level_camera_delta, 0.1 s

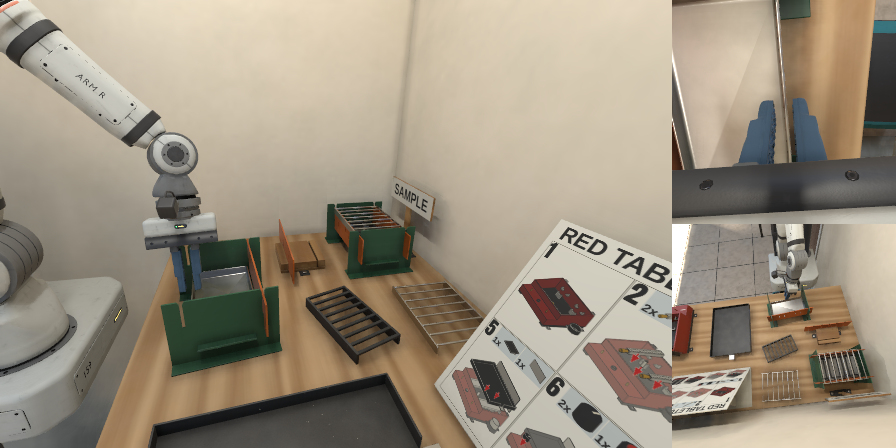R -247 324 492, 10 97 -22, -93 2 -36, 14. Camera 1258, 2 37 93, 100 -4 0

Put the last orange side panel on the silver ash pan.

R504458510500500500500
